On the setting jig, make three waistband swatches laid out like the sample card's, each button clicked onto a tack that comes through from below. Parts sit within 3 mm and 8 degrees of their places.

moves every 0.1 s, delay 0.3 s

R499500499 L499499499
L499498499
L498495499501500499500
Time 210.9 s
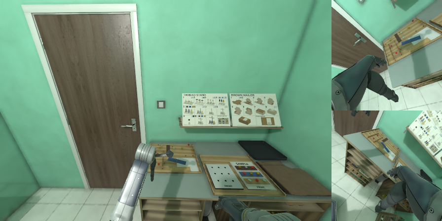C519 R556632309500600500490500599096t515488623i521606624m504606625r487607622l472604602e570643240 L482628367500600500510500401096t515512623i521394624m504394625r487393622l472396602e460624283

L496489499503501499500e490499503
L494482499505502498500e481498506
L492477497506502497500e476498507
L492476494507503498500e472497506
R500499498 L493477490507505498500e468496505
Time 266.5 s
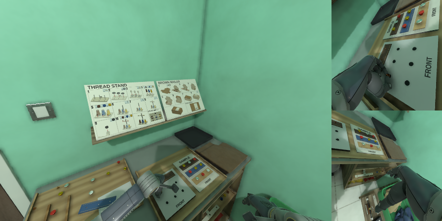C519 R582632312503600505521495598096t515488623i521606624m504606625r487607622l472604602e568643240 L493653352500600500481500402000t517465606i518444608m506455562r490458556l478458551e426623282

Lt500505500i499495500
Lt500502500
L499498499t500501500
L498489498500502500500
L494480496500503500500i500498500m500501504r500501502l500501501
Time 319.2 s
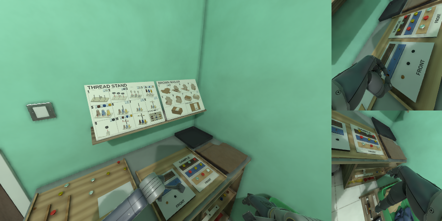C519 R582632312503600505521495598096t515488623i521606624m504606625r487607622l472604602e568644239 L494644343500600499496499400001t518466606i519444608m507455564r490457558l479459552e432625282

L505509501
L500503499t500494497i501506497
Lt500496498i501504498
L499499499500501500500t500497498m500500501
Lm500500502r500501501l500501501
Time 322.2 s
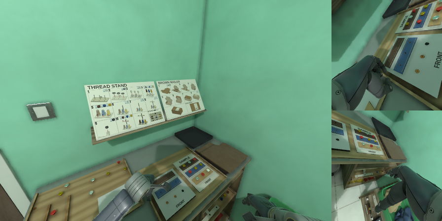C519 R582632312503600505521495598096t515488623i521606624m504606625r487607622l472604602e568644239 L478645346500600501498501400008t517470607i518436608m506457574r490459565l479461559e423629273

L446500495500494500500e488505476
L446499495500493500500e488502479
L446499495500493501500e490502482
L446500496500493501500e491501484
L446500495500493500500
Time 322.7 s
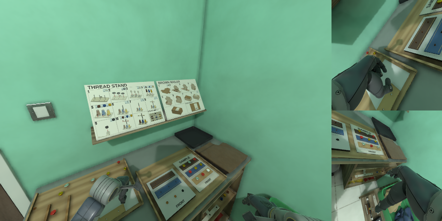C519 R582632313503600505521495598096t515488623i521606624m504606625r487607622l472604602e568644240 L447645343501600500511500401008t517470607i517436608m506457574r490460566l479461559e415633259

L446499495500493500500
L447500495500493500500
L446499495500493500500
L446499495500493501500e486493493
L446499496500494501500
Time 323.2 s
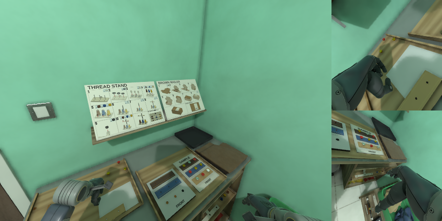C519 R582632313503600505521495598096t515488623i521606624m504606625r487607622l472604602e568644240 L417645341500600500524500403008t517470607i517436608m506457574r490460566l479461559e410634250

L446500495500494500500
L446499495500493500500
L447499495500493500500
L447499495501493501500e485487500
L446500495501493501500e484486500
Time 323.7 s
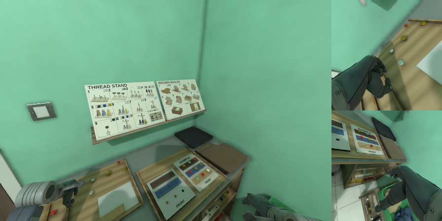C519 R582632313503600505521494598096t515488623i521606624m504606625r487607622l472604602e569644240 L387645339501600500536500407008t517470607i517436608m506457574r490460566l479461559e404630246

L447500495500493500500e484485503
L449503495500493500500
L454508496500493501500
L469514497500494501500
L484516498501495501500
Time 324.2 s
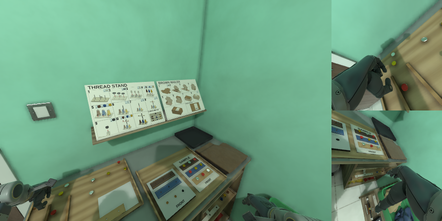C519 R582632313503600505521494598096t515488623i521606624m504606625r487607622l472604602e569644240 L356646337501600500548499412008t517470607i517436608m506457574r490460566l479461559e395623247

L495511499
L500503499500499501500
hold
hold
hold
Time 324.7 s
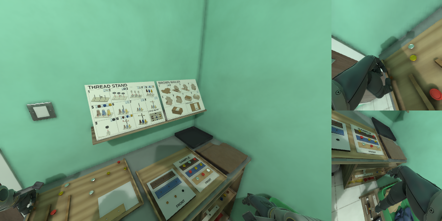C519 R582632313503600505521494598096t515488623i521606624m504606625r487607622l472604602e569644240 L341652336501600500557500418008t517470607i517436608m506457574r490460566l479461559e393620249

hold
L502499500
hold
hold
hold
L502505499
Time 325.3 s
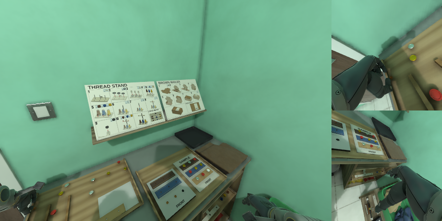C519 R582632313503600505521494598096t515488623i521606624m504606625r487607622l472604602e569644240 L341652336500600500557500418008t517470607i517436608m506457574r490460566l479461559e393621249

L503510499
L503511499
L501510499t500496500i500505500
L500506499t501495500i501505500
L500504498t500496500i501506500
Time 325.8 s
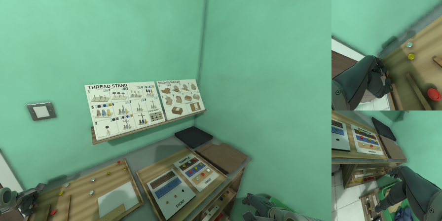C519 R582632313503600505521494598096t515488623i521606624m504606625r487607622l472604602e569644240 L342655336500600500557500418008t517470607i518436608m506457574r490460566l479461559e394622248

Li501506500
hold
Lt499498500i501505500
Lt499497499i501505499
Lt499500499i500502499
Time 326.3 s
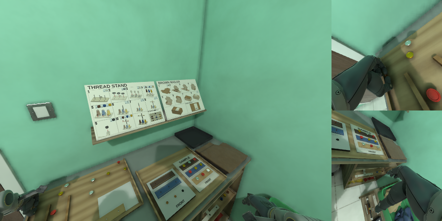C519 R582632313503600505521494598096t515488623i521606624m504606625r487607622l472604602e569644240 L342657336500600500557500418001t519466607i518441608m506457574r490460566l479461559e395623248

Lt499498497i500504497m500500499r500499498l500499499
L501500498t500495496i501506496m500500497r500500497l501500497
L501490498500501499500t500494496r500500497l501500497
L504479499500502500500t500493497i501507497m500500497r500500497l501500497
L519472501500504500500t499496498i500505498m500500497r500500497e496496498
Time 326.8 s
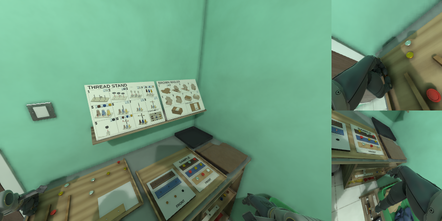C519 R582632313503600505521495598096t515488623i521606624m504606625r487607622l472604602e569644240 L342658336500600500557500418000t518466606i519444608m506457574r490460565l479461559e395623248

L535473503500506500500t499498499i500504498m500500497r500500497l500500498
L546480504500507500500t499497499m500500497r500500497l500499498
L552488505500506500500i501505497m500500497
L554494506500506500500t500496498i501506497m500500497r500499498l500499498
L555497506500507499500t500495498m500500497r500499498e511510500
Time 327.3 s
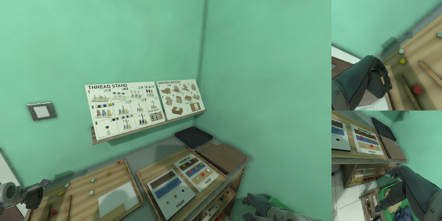C519 R582632313504600505521494598096t515488623i521606624m504606625r487607622l472604602e569644240 L353646337500600500551500414000t518465606i518444608m506457569r490460561l479461555e395622247

L555499506500507499500t500494497i501507496m500499498l500499498e510508501
L554499505500506500500t500493497m500499498r500499498e511508503
L554499505500507500500l500499499
L554499506500507499500m500499499r500499499
L554500506499506499500r499499499
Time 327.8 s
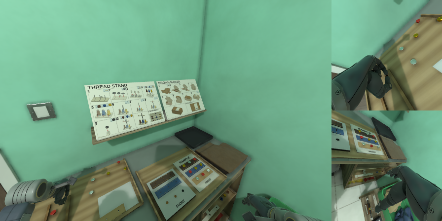C519 R582632313503600505521495598096t515488623i521606624m504606625r487607622l472604602e569644240 L383644340500600500540500408000t518466606i519444608m506456564r490459558l478459552e401628247

L554500505500506500500t500494498
L554499505500507500500t500495498i501506496r500499499e508501511
L554499505500507500500t500497499i501504497r500499500e506499514
L554499506500507500500t500496498i501505497e507499516
L554500506500506499500t500497499i501504498m500500501r500500501l501500501e509498518
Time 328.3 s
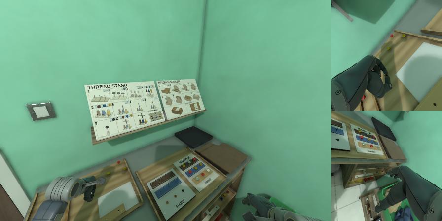C519 R582632313503600505521495598096t515488623i521606624m504606625r487607622l472604602e569644240 L410644343500600500529500404001t518466606i518444609m506455563r490458556l478458551e408632251

L553499505500506500500t500498499i500502500m500501502r500500501l501501501e509497520
L554499505500507500500t500498499i500502500e510496522
L543499504500505499500t499497501i500501501m500501511r500502509l500502508e509496518
L520500502t499497501
Lt500496501i500500501m500500507l500501506
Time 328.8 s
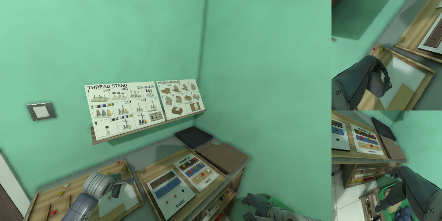C519 R582632313503600505521495598096t515488623i521606624m504606625r487607622l472604602e568643240 L443644347500600500515500401000t518462605i519448606m506456564r490457557l479459552e412631260

Lt501500500
Lt500498499i500503499m500500499r500500499l500500499
L495499499500505500500t500499498i500502498r500500499
L488499499500511500500t500500499i500499499m499500500r500501500l501500500
L479499499501515500500t500501500i500496500m500500501r500500501
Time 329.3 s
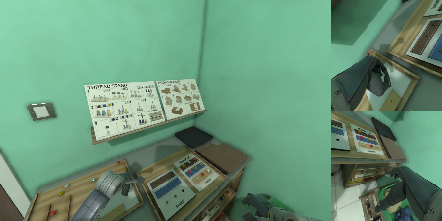C519 R582632313503600505521494598096t515488623i521606624m504606625r487607622l472604602e568644240 L452644348500600500513500401000t518461607i519448608m506457574r490459566l478461560e415630265

L472500498500516500500r500500501
L466500498500516500500
L461500499500515500500
L462503499500515500500
L467506499501516500500e485493491
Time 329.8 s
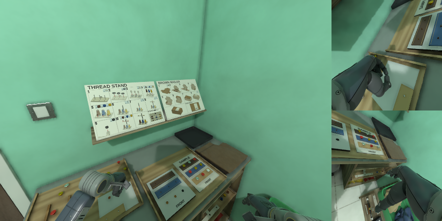C519 R582632313503600505521494598096t515488623i521606624m504606625r487607622l472604602e568644240 L441644348500600500489500401000t517461606i519445608m506457574r490460566l479461559e411630260

L477509499501514500500
L487513498500512500500
L495510499500508500500
hold
hold
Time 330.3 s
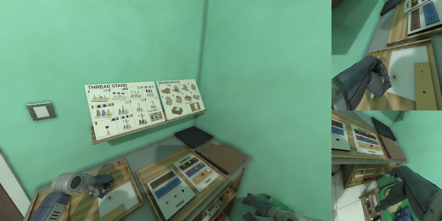C519 R582632313503600505521494598096t515488623i521606624m504606625r487607622l472604602e569644240 L425648348500600500462500408000t517461606i519445608m506457574r490460566l479461559e403628255

hold
L500501501500504500500
L500502503500507500500
L500504503500505500500
L501506501
L501507499
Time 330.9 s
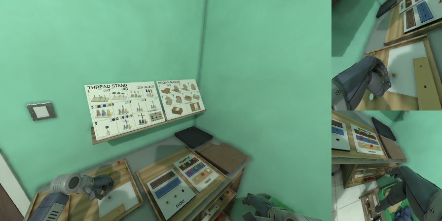C519 R582632313503600505521494598096t515488623i521606624m504606625r487607622l472604602e568644240 L424650348500600500455500411000t517461606i519445608m506457574r490460566l479461559e403627255

L500507498
L500507499
L500506499
L501504498
L503501498
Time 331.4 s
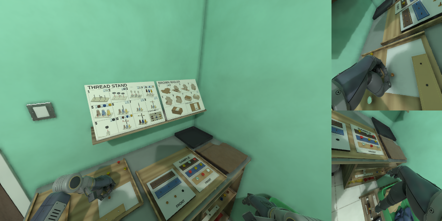C519 R582632313503600505521494598096t515488623i521606624m504606625r487607622l472604602e568644240 L424653349500600500451500413000t517461606i519445608m506457574r490460566l479461559e403627255

L504499497
L504499497
L503499497
L504499497
L504499497
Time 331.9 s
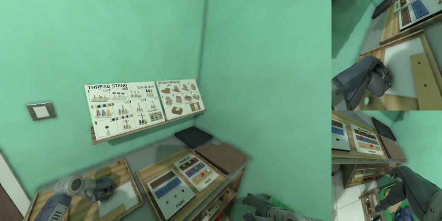C519 R582632313503600505521495598096t515488623i521606624m504606625r487607622l472604602e568644240 L425655348500600500451500413000t517461606i519445608m506457574r490460566l479461559e404629254

L503499498
L503500498
L504499497
L502494498
L501490499t500504500i499496500
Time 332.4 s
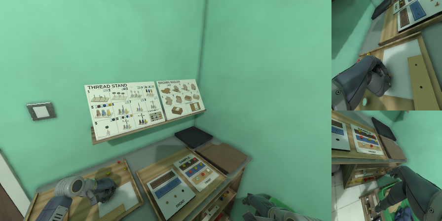C519 R582632313503600505521494598096t515488623i521606624m504606625r487607622l472604602e568644240 L427655347500600500451500413000t517461606i519445608m506457574r490460566l479461559e405629253

L502489498t500508500i499492500
L502491498i499493500
L501494499
hold
hold
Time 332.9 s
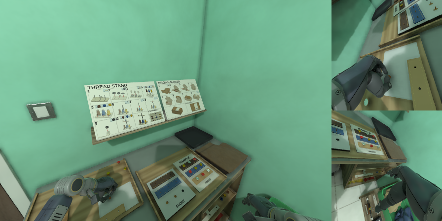C519 R582632313503600505521494598096t515488623i521606624m504606625r487607622l472604602e568644240 L428653347500600500451500413000t517463606i519443608m507457574r490460566l479461559e405629254

hold
hold
hold
L499500499
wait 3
L498500500500496500500t500495500i500505500
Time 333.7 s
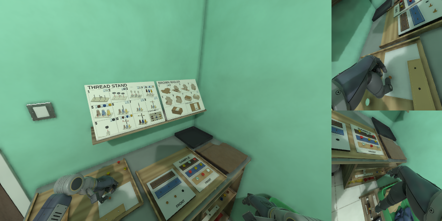C519 R582632313503600505521494598096t515488623i521606624m504606625r487607622l472604602e568644240 L428651346500600500451500413007t517469606i518437608m507457574r490460566l479461559e404629254

L495501501500492500500
L494501501500491500500i500505500
L495501501500491500500
L495502502501491501500t500499500i500502500
L495502502501492501500t500499500
L497505500500495500500t500501499i500502499e499500498
